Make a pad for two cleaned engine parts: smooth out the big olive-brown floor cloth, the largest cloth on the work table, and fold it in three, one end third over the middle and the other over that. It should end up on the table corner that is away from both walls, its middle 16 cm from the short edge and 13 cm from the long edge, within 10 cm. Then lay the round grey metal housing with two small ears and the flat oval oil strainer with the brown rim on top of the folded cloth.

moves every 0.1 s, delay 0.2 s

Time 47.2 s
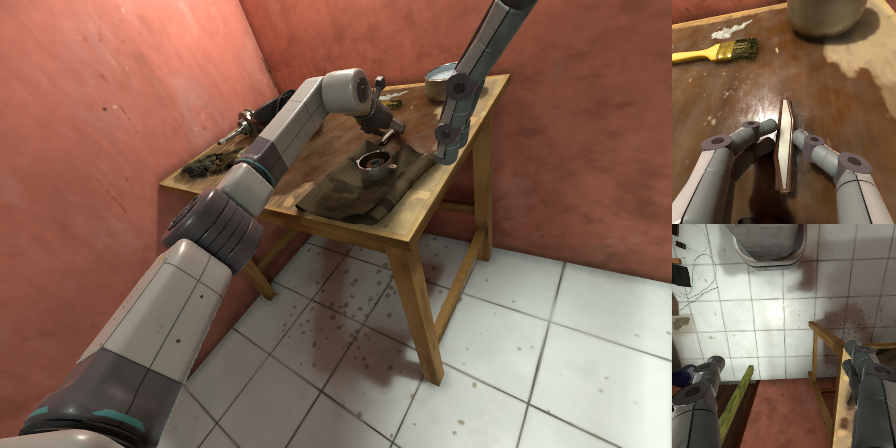C537 R524533295500600500419500558126t500425646i512574647m488574647e577499218 L505591442530573562578519440016t500517645i512486647m488483647e434556328

Lt500498500i500505500m500504499
Lt500501500i500505500m500502499
Li500505500
Lt500496499i500501500m500504499
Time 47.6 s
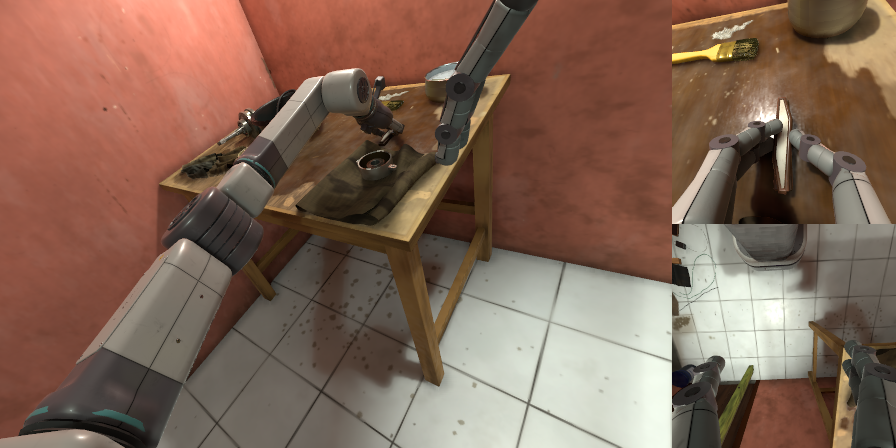C537 R524533295500600500419500558126t500425646i512574647m488574647e577499218 L505591442530573562578519440010t500514646i512491647m488484648e434556328

Lt500493498i500502498m500507498
Lt500492497i500503498m500508498
Lm500509497
Lt500495498
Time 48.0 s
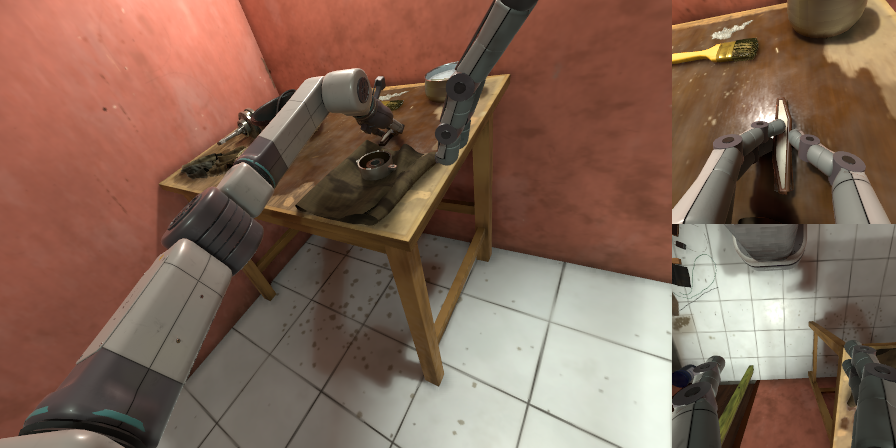C537 R524533295500600500419500558126t500425646i512574647m488574647e577499218 L505591442530573562578519440006t500512645i512494646m488483647e434556328

L500495497
L500487496
L498477494t500496499m500508498
L495472490t500498499i500498500m500506498
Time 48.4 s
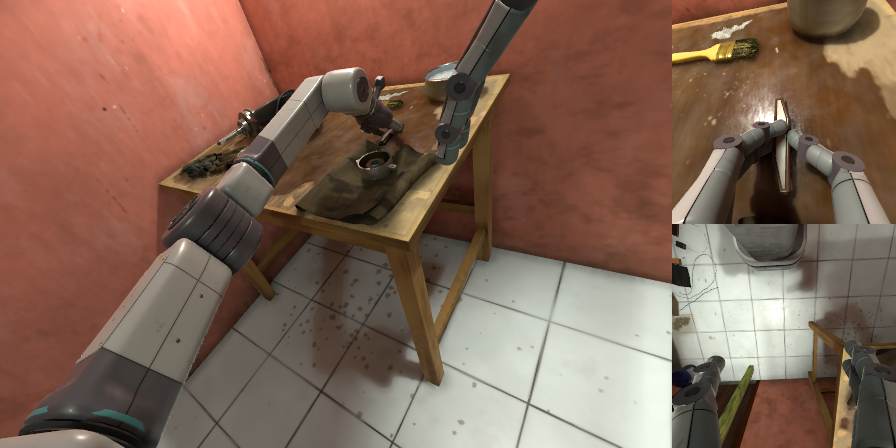C537 R524533295500600500419500558126t500425646i512574647m488574647e577498218 L505591441530573562578519440004t500512645i512496645m488484647e434555327

L490472483i500498501
L486475473t500498499
L481480465
L477485457
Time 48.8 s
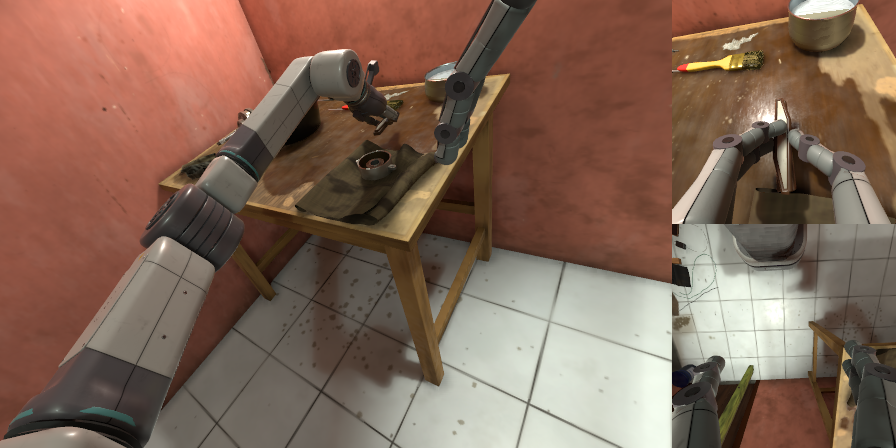C537 R524533295500600500419500558126t500425646i512574647m488574647e577498218 L503580437530573562578519440006t500513645i512495645m488485647e428553328

L474490452499501500500
L473494451t500495498i500501499
L472496450499502501500m500506498
L472498450t500494498i500502499
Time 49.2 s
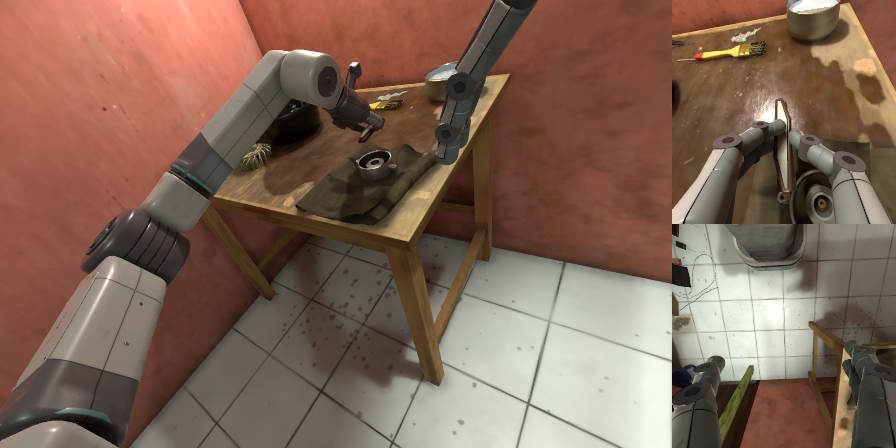C537 R524533295500600500419500558126t500425646i512574647m488574647e577499218 L492575419530573562578519440006t500513645i512494646m488485647e406553325

L474500453m500507498
L475504455499501500500
L478509461
L482514468500501501500
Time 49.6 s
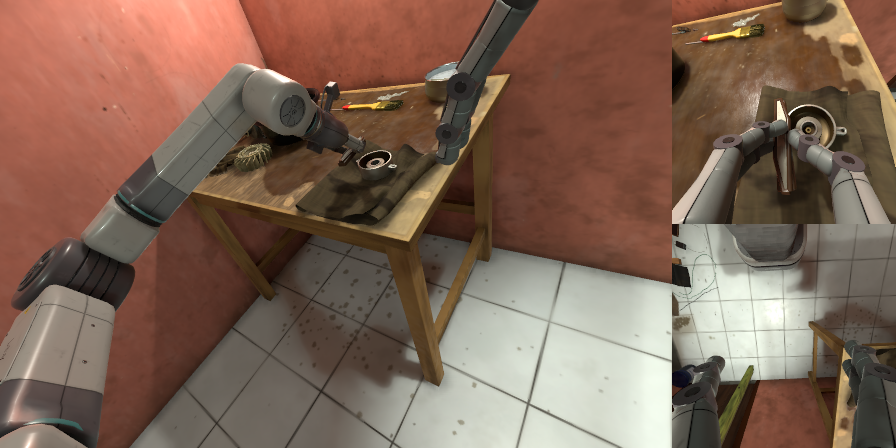C537 R524533295500600500419500558126t500425646i512574647m488574647e577499218 L481576399530573561577519439005t500512645i512496645m488484647e386553316

L487517476t500496499
L492519484499501500500t500498499i500498500m500506498
L495518490i500498501m500505498
L498515495t500498499
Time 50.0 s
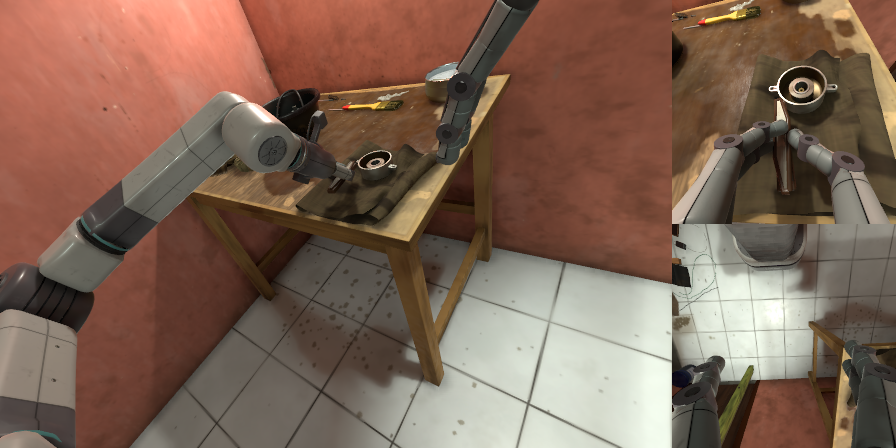C537 R524533295500600500419500558126t500425646i512574647m488574647e578499218 L474582387531573561576520438005t500512645i512496645m488484647e374553308

L499511497
L500508498
L500504499
hold
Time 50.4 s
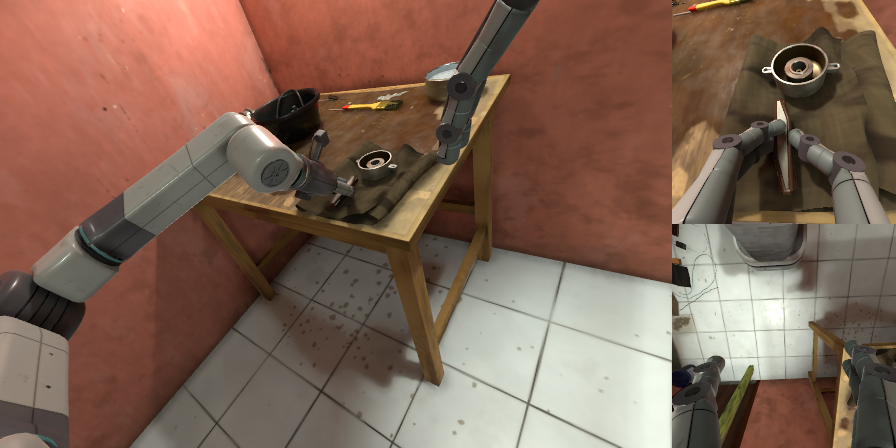C537 R524533295500600500419500558126t500425646i512574647m488574647e577499218 L473589386531573560576519437006t500513645i512494646m488485647e371553306

hold
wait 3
L501498500
hold
hold
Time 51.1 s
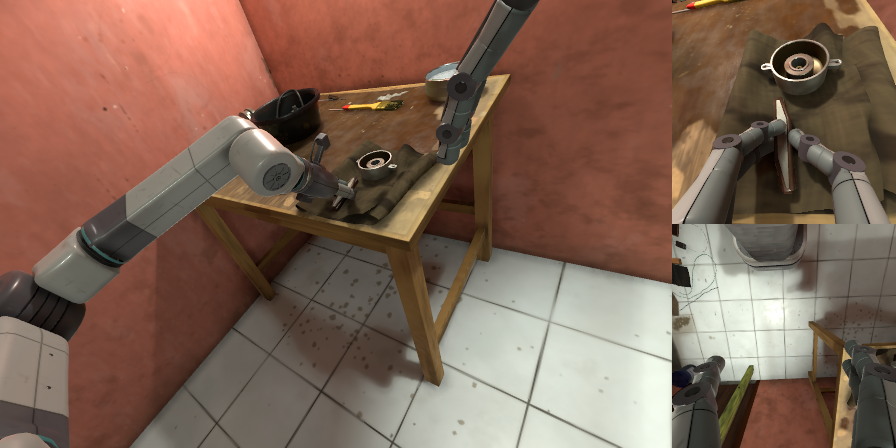C537 R524533295500600500419500558126t500425646i512574647m488574647e577499218 L473590386531573560576519437006t500513645i512494646m488485647e371553306

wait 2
L500497499t500498500m500502500
Lt500501500m500501500
L500496499i500499500m500499500
L500496498t500502500i500498500m500498500
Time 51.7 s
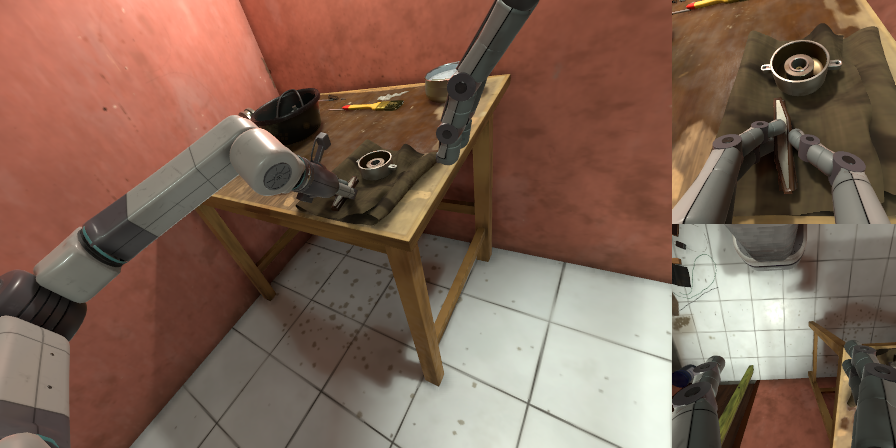C537 R524533295500600500419500558126t500425646i512574647m488574647e577499218 L473590386531573560576519437007t500513646i512494646m488485647e371553306

L500495498t500502500i500497500m500497500
L500492498t500503500i500496500m500497500
L499486496t500508500i500487501m500492500
L498479494t500508500i500486501
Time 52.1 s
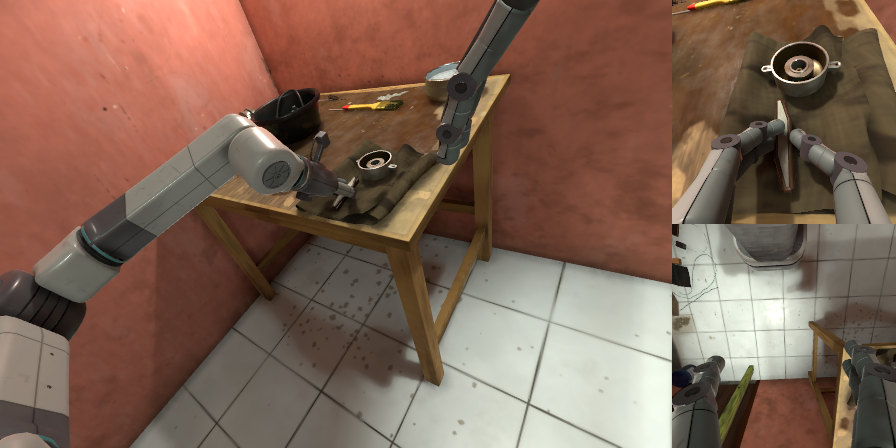C537 R524533295500600500419500558126t500425646i512574647m488574647e578499218 L473589386531573560576519437011t500515646i512492646m488483647e371553306

L496474491m500497500
L494471486m500500499
L490468478
L486465471
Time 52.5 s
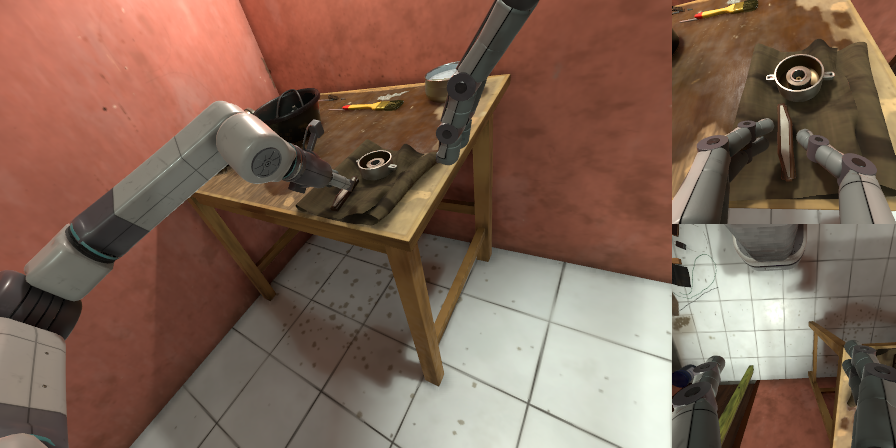C537 R524533295500600500419500558126t500425646i512574647m488574647e577499218 L472582384531573560576519437028t500523646i512480647m488476647e370552305

L483464466
L483464464
L485468467
L486471471
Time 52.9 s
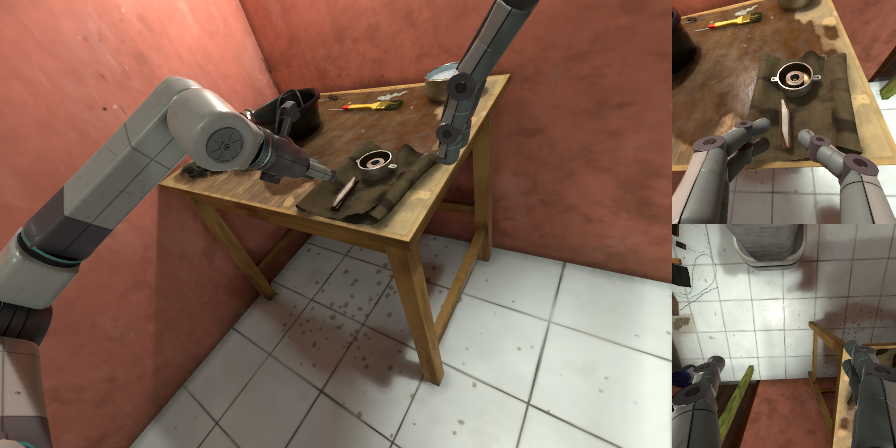C537 R524533295500600500419500558126t500425646i512574647m488574647e577499218 L466568373531573561576519438030t500524646i512478647m488477646e365549299

L489478478
L493484484
L497491491
hold
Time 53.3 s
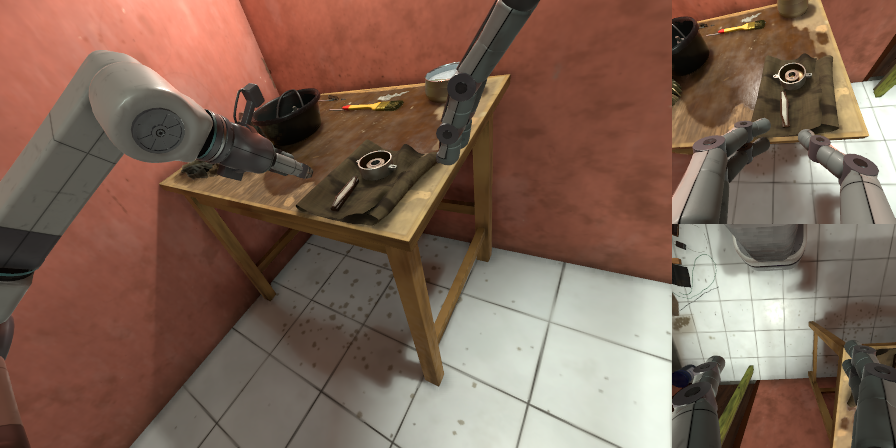C537 R524533295500600500419500558126t500425646i512574647m488574647e578499218 L460557361531573560576519438030t500524646i512477647m488477646e360547293

hold
hold
hold
hold
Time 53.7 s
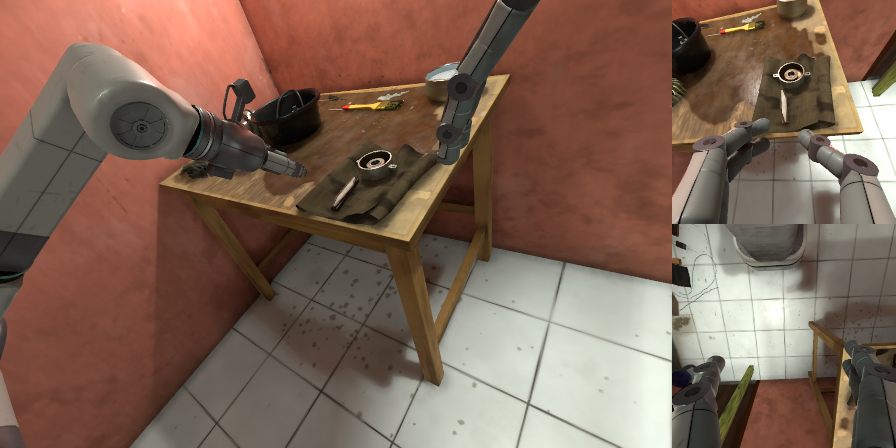C537 R524533295500600500419500558126t500425646i512574647m488574647e578499218 L459555359531573560576519437030t500524646i512477647m488477646e359547292

hold
hold
hold
hold
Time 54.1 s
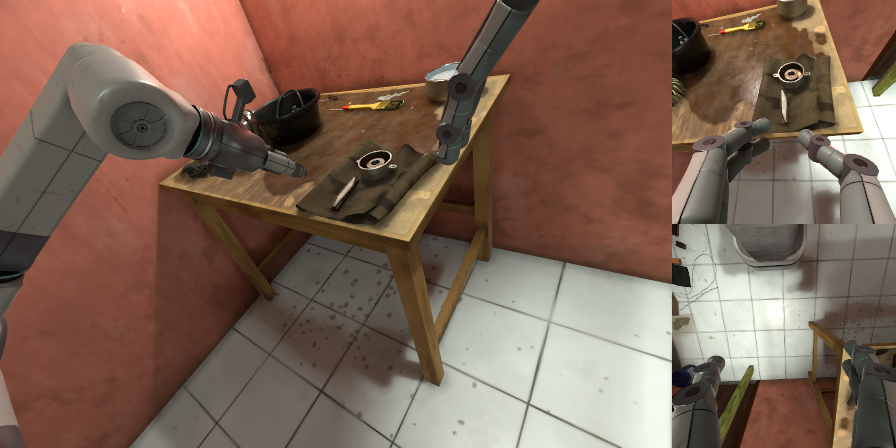C537 R524533295500600500419500558126t500425646i512574647m488574647e578499218 L459555359531573560576519437030t500524646i512477647m488477646e359547292

hold
hold
hold
hold
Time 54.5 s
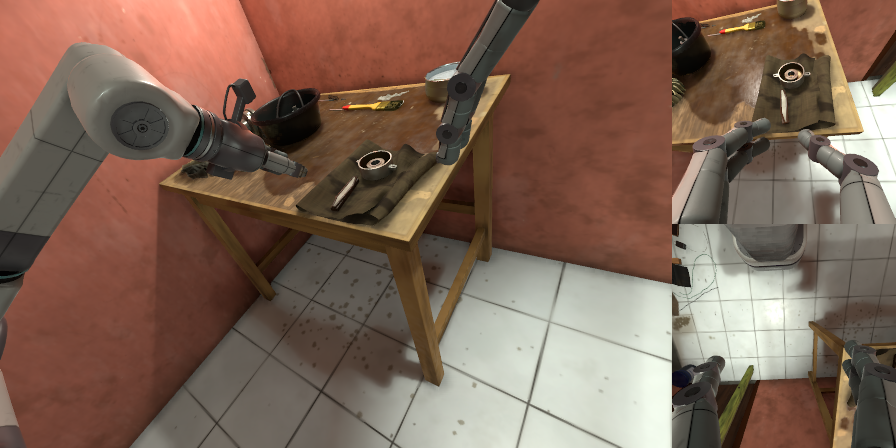C537 R524533295500600500419500558126t500425646i512574647m488574647e578499218 L459555359531573560576519437030t500524646i512477647m488477646e359547292

done
